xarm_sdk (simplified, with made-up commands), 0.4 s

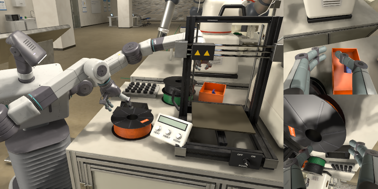R 457 347 101, -11 46 -88, -81 -56 -19, 95, tips 0 -57 145, 12 56 147, -12 56 147. L 378 980 179, -37 64 -67, 87 50 0, 22, tips 0 20 145, 12 -19 146, -12 -19 147. Camera 1244 -34 529, -78 50 -39, 54 84 0
right.set_servo_cartesian([457.2, 347.1, 101.2, -168.0, 25.6, -50.1])
right.set_gripper_position(642)
right.move_thumb(0.0, -56.6, 145.4)
right.move_index(11.5, 55.8, 146.8)
right.move_middle(-11.5, 55.8, 146.8)
left.set_servo_cartesian([378.5, 979.9, 179.0, 179.9, -48.0, 119.9])
left.set_gripper_position(145)
left.move_thumb(0.0, 19.8, 145.0)
left.move_index(11.5, -18.6, 146.5)
left.move_middle(-11.5, -19.0, 146.6)

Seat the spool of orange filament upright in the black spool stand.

right.set_servo_cartesian([457.2, 348.3, 76.9, -170.0, 24.5, -50.9])
right.set_gripper_position(644)
right.move_thumb(0.0, -57.2, 144.9)
right.move_index(11.5, 55.7, 146.7)
right.move_middle(-11.5, 55.7, 146.7)
left.set_servo_cartesian([378.0, 980.3, 178.8, 179.9, -48.0, 119.9])
left.move_thumb(0.0, 19.9, 145.0)
left.move_index(11.5, -18.8, 146.4)
left.move_middle(-11.5, -18.8, 145.9)
